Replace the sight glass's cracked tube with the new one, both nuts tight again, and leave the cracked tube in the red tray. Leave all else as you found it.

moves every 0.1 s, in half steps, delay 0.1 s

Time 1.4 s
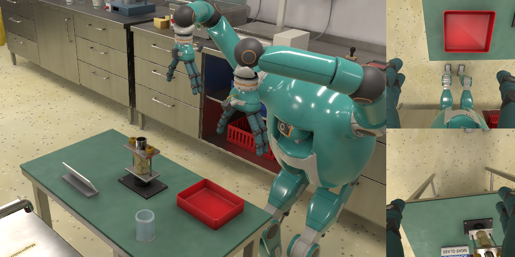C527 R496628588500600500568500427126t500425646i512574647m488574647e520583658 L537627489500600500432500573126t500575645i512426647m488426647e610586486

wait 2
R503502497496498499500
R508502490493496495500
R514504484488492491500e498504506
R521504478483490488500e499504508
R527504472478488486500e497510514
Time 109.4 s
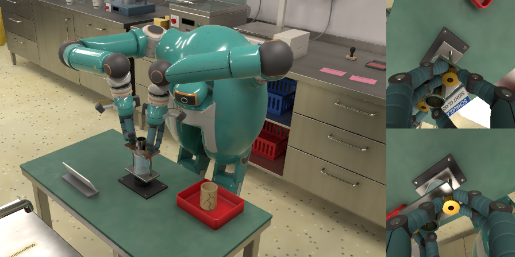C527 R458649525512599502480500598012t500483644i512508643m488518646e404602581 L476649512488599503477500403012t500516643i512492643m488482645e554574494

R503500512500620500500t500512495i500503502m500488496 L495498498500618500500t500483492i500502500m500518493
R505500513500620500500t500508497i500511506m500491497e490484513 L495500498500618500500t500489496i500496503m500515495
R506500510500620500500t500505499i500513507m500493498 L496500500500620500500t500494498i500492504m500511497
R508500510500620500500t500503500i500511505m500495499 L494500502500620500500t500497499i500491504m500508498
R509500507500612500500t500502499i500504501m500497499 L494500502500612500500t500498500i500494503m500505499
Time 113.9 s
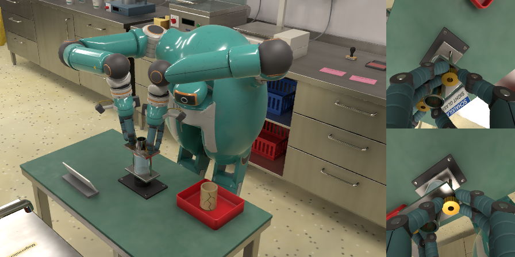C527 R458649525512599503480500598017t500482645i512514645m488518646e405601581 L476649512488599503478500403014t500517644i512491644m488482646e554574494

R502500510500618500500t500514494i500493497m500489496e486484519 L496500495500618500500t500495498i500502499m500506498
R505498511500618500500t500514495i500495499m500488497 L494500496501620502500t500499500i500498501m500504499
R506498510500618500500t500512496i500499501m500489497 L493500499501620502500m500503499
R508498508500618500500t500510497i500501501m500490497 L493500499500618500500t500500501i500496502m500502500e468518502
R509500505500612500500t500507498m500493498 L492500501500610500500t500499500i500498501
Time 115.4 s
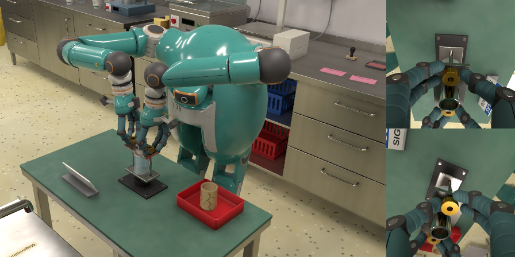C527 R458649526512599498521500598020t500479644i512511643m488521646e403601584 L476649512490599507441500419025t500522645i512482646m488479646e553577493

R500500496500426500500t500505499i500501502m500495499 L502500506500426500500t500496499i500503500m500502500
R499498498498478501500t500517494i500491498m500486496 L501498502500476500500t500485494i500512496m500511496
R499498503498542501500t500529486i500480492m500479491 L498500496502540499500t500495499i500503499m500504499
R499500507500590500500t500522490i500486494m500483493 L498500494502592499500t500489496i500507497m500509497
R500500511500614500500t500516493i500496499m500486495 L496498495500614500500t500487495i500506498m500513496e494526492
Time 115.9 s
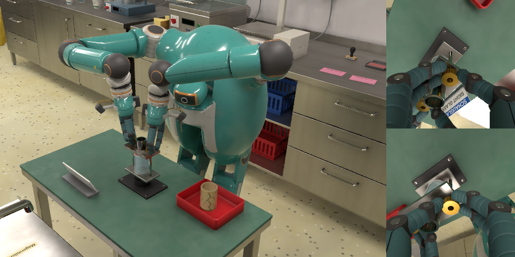C527 R458649525512599502480500598011t500483644i512506642m488517646e404601582 L476649512488599503478500402015t500517644i512488644m488482646e554574494

R503498512500620500500t500511496i500507504m500488497 L494500496500618500500t500488495i500505498m500512496
R505498513500620500500t500508497i500510505m500490497e492482512 L494500496500620500500t500491497i500502500m500510497
R506500510500620500500t500505499i500511505m500492498e497480508 L493500499501620502500t500493498i500498501m500508498
R508500508500620500500t500503499m500494498e504482498 L494500500501618502500t500495499i500496502m500507499
R509500507500614500500t500502500i500503501m500496499 L494500502500612500500t500497499i500497501m500504499
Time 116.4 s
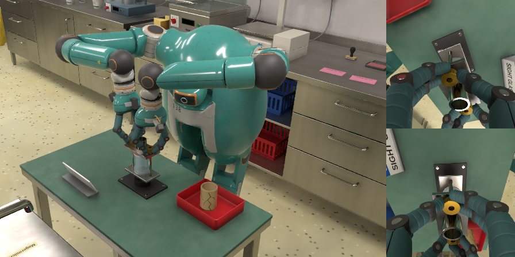C527 R458649527508599490576500565013t500483644i512508644m488518646e402598585 L475649511497599512404500473013t500516644i512491643m488482646e550582492

R506500504500574500500t500501500i500497499m500499500 L496500502500574500500t500498499i500501500m500501499
R503500501500522500500t500500499i500496498m500501500 L501500502500524500500t500500499i500502499m500499500
R497500499500460500500t500499499i500498498m500502500 L504500500498460501500t500501499i500500499m500498500
R495500498500410500500t500497499i500502499m500503500 L509500501500410500500t500502500i500497500m500496500e525480498
R494500496500386500500m500503500 L510500502500386500500i500497500
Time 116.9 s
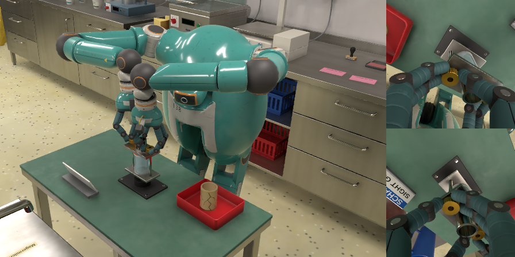C527 R459649527504599488596500529016t500481645i512509644m488520647e402597585 L474649511501599512401500514016t500519645i512491644m488481647e547584492

R495500493500382500500t500498500m500501500 L510500502499380498500t500501500m500499500
R495500493502380499500i500507501 L508500503499380498500m500501500
R497500493500380500500i500508502e510506487 L507500506500382500500t500500499
R499500492500382500500t500499501i500508502e515504483 L503500507500382500500i500497501
R499500492500390500500t500501501i500502502m500496500e518504480 L501498508500388500500t500498501i500495503m500504500
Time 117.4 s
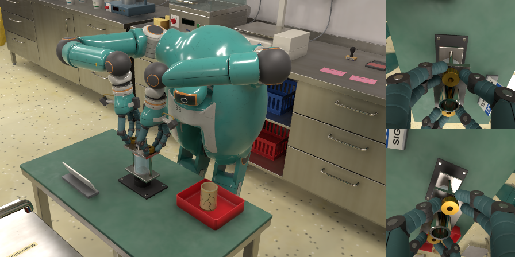C527 R458649526512599498521500598023t500479644i512515645m488522647e403600584 L476649512490599507440500420020t500521645i512488644m488479646e553577493

R500500494500426500500t500500501i500502501m500499500 L500500504500426500500t500494499i500500501m500505499
R499500498500476500500t500507498i500494499m500494498 L501500502500478500500t500483494i500511497m500514495
R499500503498540501500t500519493i500485495m500485495 L501500497500542500500t500473486i500520491m500521491
R501500508498592501500t500528486i500477491m500478491 L498500494502590499500t500480490i500513494m500517493
R502498510500614500500t500520491i500486495m500483494 L496500495502614499500t500486494i500503500m500514496
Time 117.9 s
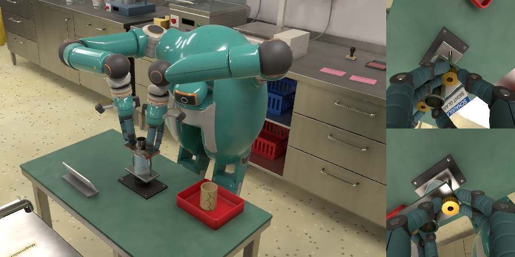C527 R458649525512599502480500598016t500482644i512513645m488518646e404601582 L476649512488599502478500403011t500516644i512494642m488482646e554574494

R503498512500618500500t500514494i500497499m500485495e486486519 L497498497500620500500t500493498i500490506m500509498e489526494
R505498513500618500500t500510496i500509504m500488496e490480513 L495498498500622500500t500498500i500487507m500506499
R508500510500620500500t500506498i500512505m500491497e496482506 L496500500500622500500t500499500i500488505m500505499
R509500507500620500500t500504499i500511505m500493498 L494500500501620502500t500499500i500495501m500504499
R509498505500612500500t500502499i500504502m500495499 L494500500501612502500t500499500i500500499m500502500
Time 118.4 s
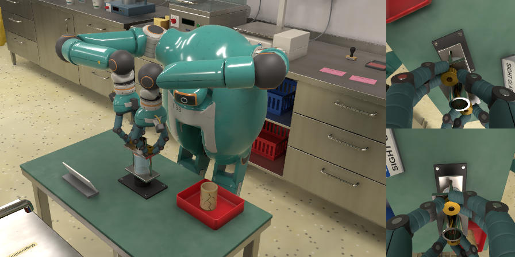C527 R458649527508599491576500565012t500484644i512507643m488518646e402598585 L475649511497599512404500473015t500517645i512488646m488482647e550581492

R506500504500572500500t500501500i500497499m500498500 L496502500500572500500t500499500i500502500m500501500
R503500501500522500500t500500499i500494497m500501500 L500500500500522500500t500499499i500501500m500499500
R497500499500460500500t500499500i500497498m500502500 L504500500500460500500t500501499i500499500m500497499
R495500498500410500500t500498500i500501499m500503500 L507500501500410500500t500503500i500497500m500496500e525480498
R494500496500386500500t500498500m500503500 L509500501500386500500t500503500i500496500m500496500
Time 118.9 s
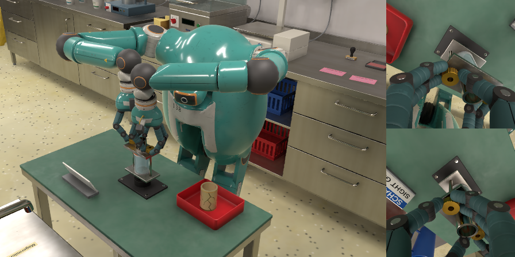C527 R459649527505599489593500537015t500481645i512507643m488520646e402598585 L474649511500599513400500504019t500519645i512488646m488480646e548583492

R495500493500382500500m500501500 L510500502500382500500m500499500
R497500493500382500500m500499500 L508500503500382500500i500496500
R497500493500380500500e510506487 L505500507500382500500i500494500e515468509
R497500493500380500500e515502483 L503498507500380500500e507464512
R499500492500388500500t500498500i500508503m500497500e518504480 L503498507500388500500t500497501i500500501m500504500e501466513
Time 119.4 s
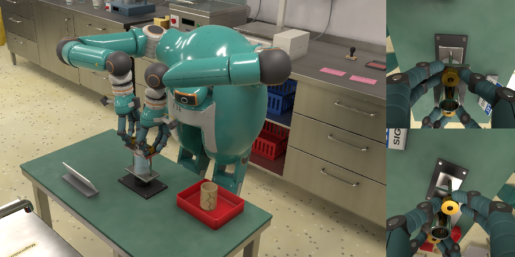C527 R458649526512599497521500598019t500479645i512510643m488521646e403600584 L476649512490599507440500420025t500522645i512482646m488478646e554577493

R500500496500428500500t500505499i500502502m500495499e511504485 L502500504502428499500t500497500i500503500m500503500
R501500497500478500500t500515495i500495499m500489496 L501500502502478499500t500487495i500512497m500510497
R499500503500540500500t500524489i500483493m500482492 L498500496500540500500t500496499i500502499m500502499
R499498507500590500500t500517493i500489496m500487495 L498500494500590500500t500489496i500507498m500509497
R500498511500614500500 L496500495500614500500t500485494i500507497m500513495
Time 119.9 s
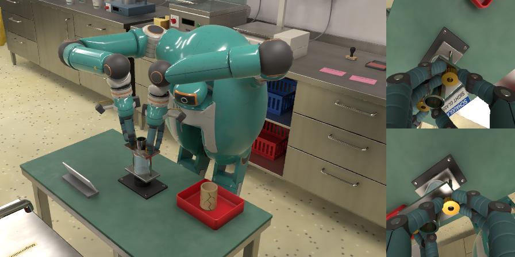C527 R458649525512599502480500598012t500483644i512507643m488518646e404601581 L476649512488599503477500403016t500517644i512487645m488482646e554574494

R503498512500620500500t500512496i500503502m500489497e486484519 L496500495500618500500t500487495m500513496
R505500511500620500500t500508498i500506504m500492498 L495498498500618500500t500488496i500504499
R506500510500620500500t500505499i500508504m500494499 L495498498500620500500t500491497i500499501m500510497e474520500
R509500507500620500500t500503499i500507503m500495499 L494500500500620500500t500493498i500497502m500508498
R509500505501610502500t500502499i500503501m500497499 L494500500500612500500t500496499m500505499
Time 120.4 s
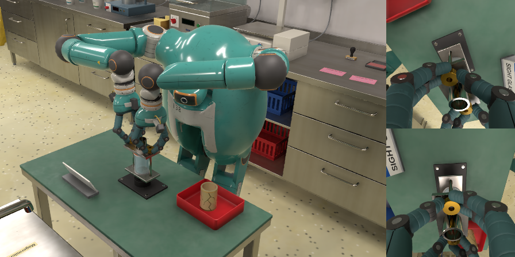C527 R458649527508599491576500565012t500483645i512507644m488518646e401598586 L474649511497599512404500472012t500516645i512493643m488482646e550582492

R506500504500572500500t500501499i500498499m500499499 L498500501500574500500t500498500i500500499m500502500
R503500501500532500500t500500499m500501500 L500500500500530500500t500500499m500499500
Rt500499500i500499499m500502500 L503500501500508500500t500501499i500500499m500498500
Rt500497500i500501499m500503500 Lt500502499i500497500m500496499
Rt500497500i500503500m500504500
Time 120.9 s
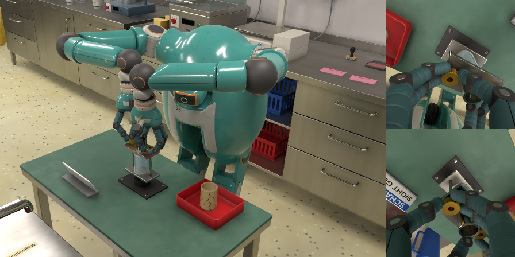C527 R459649528502599488599500515016t500481645i512508644m488520646e403596584 L474649511503599512404500528016t500519645i512491643m488480647e546585492

Rm500502500 Lt500501500m500499500
R500500500500492500500i500509501m500499500 L500500500500492500500m500501500
R497500499500452500500t500499501i500510502m500499500 L502500499500452500500
R495500498500408500500t500499501i500509502 L506500500500408500500
R492500497500386500500 L509500501500386500500i500496501e530474500
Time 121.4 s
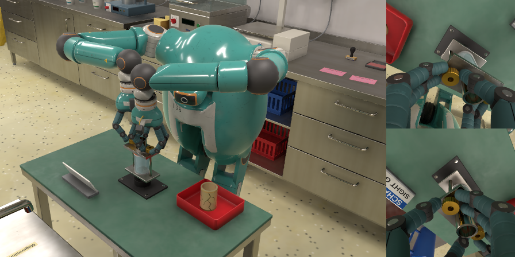C527 R459649527505599489593500538024t500478645i512517645m488522646e402598585 L474649511500599513400500504020t500520645i512489643m488479646e548583492

R494500496500382500500i500503501 L508500503499382498500
R495498493500382500500 L507498506499380498500t500501500i500495502
R497500493500380500500e509506485 L507500506500380500500
R499500492500380500500i500501500e514504481 L505500507500382500500
R501500491500388500500t500504500i500497500m500496500e517504478 L503500507500390500500t500498501i500498502m500503501
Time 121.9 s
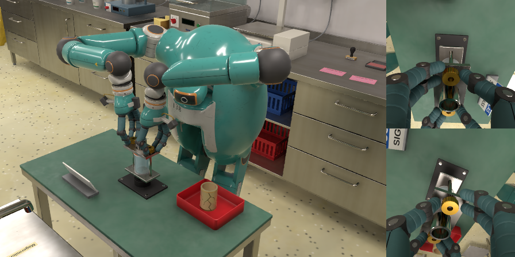C527 R458649526512599497521500598027t500478645i512521647m488522646e403600584 L476649512490599507441500419023t500521645i512484645m488479646e553577493

R500500494500428500500t500504499i500496499m500497499 L500498504500428500500t500497500i500499501m500502500
R499500498500478500500t500515495i500488497m500489497 L501500502500476500500t500486495i500508498m500510497
R500500504500540500500t500503499i500498499m500498499 L499500498500540500500t500496499i500502500m500503499
R499500509500590500500t500512496i500493498m500492498 L498500494500590500500t500490496i500506498m500508497
R500500511500614500500t500517493i500491497m500487496 L498500494502614499500t500486494i500508497m500513496
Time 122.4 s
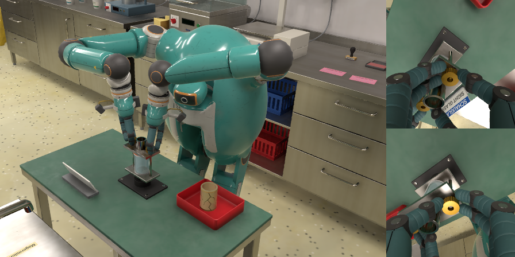C527 R458649525512599503480500598017t500482645i512514645m488518646e404601581 L476649512488599503478500403016t500517644i512487645m488482646e554574494

R502500510500620500500t500514495i500493498m500489497e486486519 L496500495500618500500t500487495i500507497m500511496e487526495
R505500511500620500500t500513495i500495499e490482513 L494500496500620500500t500489496i500504499m500511497
R506498510500620500500t500509497i500501501m500491498e496482506 L495498498500620500500t500491497i500499501m500509497
R509500507500618500500t500506498i500504501m500493498 L494498500500620500500t500494498i500497502m500508498
R509500505500612500500t500504499m500495499 L494500500500612500500t500496499m500505499
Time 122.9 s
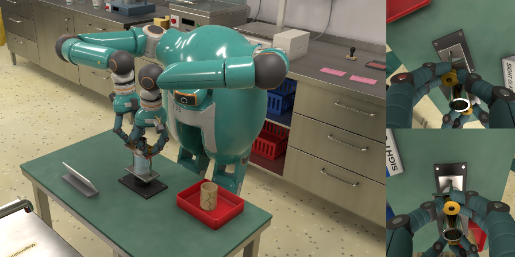C527 R458649527508599491576500565012t500484645i512507643m488518646e401598585 L475649511497599512404500473012t500516644i512493643m488482646e550582492

R506500504500572500500t500502499i500500499m500498499 L498500501500572500500t500498500i500500499m500502500
R503500503500522500500t500500499m500501500 L500500500500522500500t500500499m500499500
R500500500500460500500t500498500i500499500m500502500 L504500500500460500500t500501499i500500499m500498500
R495500498500410500500t500497500i500502501m500503500 L509500501500410500500t500502499i500497500m500496500e528480499
R494500496500386500500m500503500 L510500502498386501500
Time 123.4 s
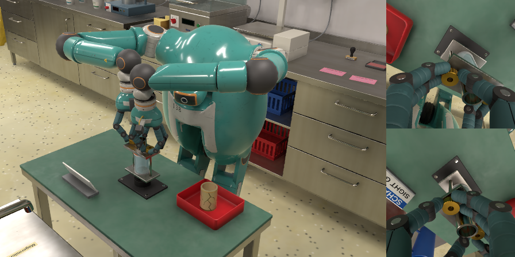C527 R459649528504599488596500529016t500481645i512509643m488520646e402597585 L474649511502599513401500513016t500519645i512492643m488481647e546584492

R495500493500382500500i500502500m500501500 L510500502498382501500m500500499
R495502493502382499500t500499500i500507501 L508502503500382500500m500501500
R496500491500380500500i500506501m500499500 L504498505502382499500m500501500
R499500492498380501500e514504481 L503498507500380500500e506464510
R501500493500388500500t500502500i500503502m500496500e515500479 L504500509500388500500t500498501i500494503m500503500e501464513
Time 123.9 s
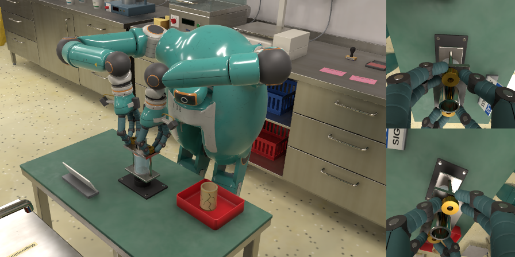C527 R458650526512599499510500599022t500479645i512515645m488521646e403601583 L476649512489599506449500414020t500520644i512489643m488479646e554575493

R500498496500428500500t500504499i500501501m500497499 L502498506500428500500t500498500i500496503e499476509
R499500498500478500500t500514495i500492498m500490497 L500500500502478499500t500488496i500505500m500510497
R499500503498540501500t500524489i500483493m500483493 L498500496502540499500t500478490i500516494m500518493
R499500509500590500500t500524488i500483493m500483493 L498500494500590500500t500484493i500511495m500514494
R501498513500614500500t500517493i500492498m500485495 L496500495500614500500t500488496i500506498m500513496
